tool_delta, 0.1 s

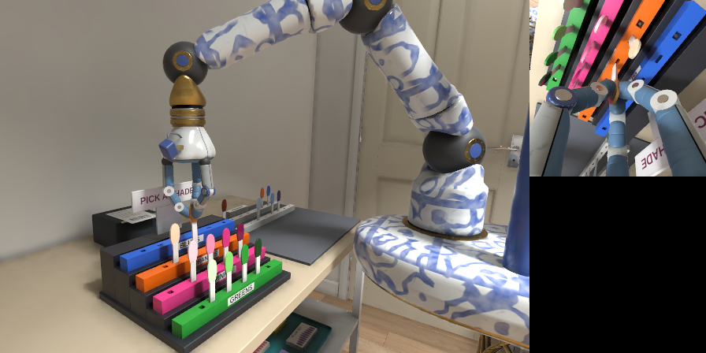R -128 165 554, 3 100 -3, -81 5 59, 0, tips 0 -10 146, 5 3 146, -6 3 146. Base. Camera 325, 0 18 98, 100 -3 0

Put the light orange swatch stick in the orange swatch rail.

R501501501500500500515t500518490i477487482m522488483 B500500500
